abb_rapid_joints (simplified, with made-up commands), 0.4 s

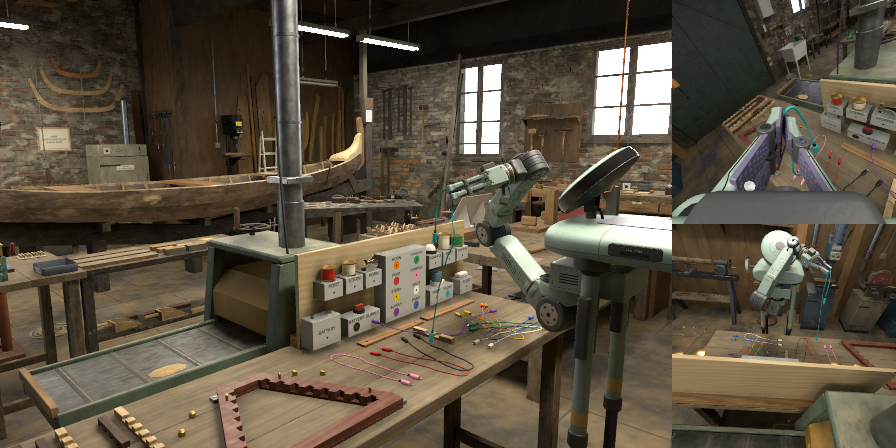R joints 18 120 -15 111 85 -104 76, 448 260 544, 62 73 -30, 65 -68 -33, 3. Torso joints 588. Base. Camera -392 1554 698, 71 -68 -16, -70 -72 -2
MoveAbsJ [17.9,120.0,-15.0,111.2,85.2,-104.1,75.5], v10, fine, tool0;
g_MoveTo 3.2;
Set_torso [587.7];
Set_base [0.0,0.0,0.0];

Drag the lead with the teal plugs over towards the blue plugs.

MoveAbsJ [36.1,121.1,-11.4,112.7,90.0,-103.6,62.1], v200, fine, tool0;
g_MoveTo 0.4;
Set_torso [588.7];
